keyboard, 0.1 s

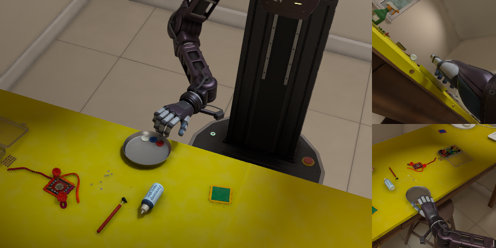R 39 1132 1162, -46 65 -61, -34 -76 -56, 0, tips 54 81 67, 19 67 88, 5 69 93, -11 65 89, -26 58 76. Camera 1128, 5 68 73, 100 -8 0

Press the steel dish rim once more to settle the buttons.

> d1 r9 w2
